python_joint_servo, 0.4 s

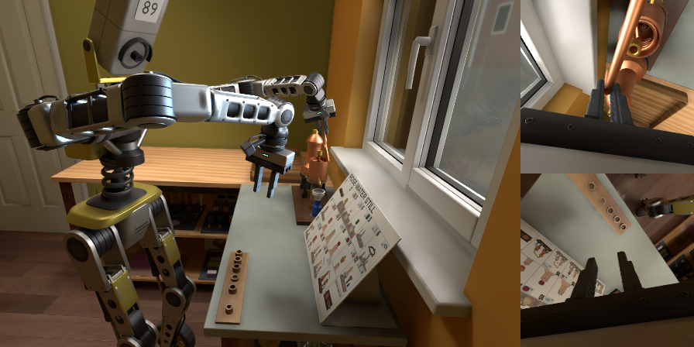R joints 105 6 -108 69 -62 84 -21, 470 8 264, -15 3 -99, -97 18 15, 31. L joints 100 53 -92 75 63 -98 -58, 553 457 335, 18 49 -85, -94 -15 -29, 10. Torso joints 466. Base. Camera 695 -657 579, -31 88 -36, 94 34 2
right.servo_j([1.832, 0.104, -1.883, 1.210, -1.079, 1.461, -0.368])
right.gripper.move(0.031)
left.servo_j([1.750, 0.918, -1.605, 1.309, 1.094, -1.702, -1.021])
left.gripper.move(0.010)
torso.move(0.466)
base.move(0.000, 0.000, 0.000)

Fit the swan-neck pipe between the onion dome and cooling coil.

left.servo_j([1.831, 0.848, -1.648, 0.936, 1.065, -1.879, -1.347])
left.gripper.move(0.000)
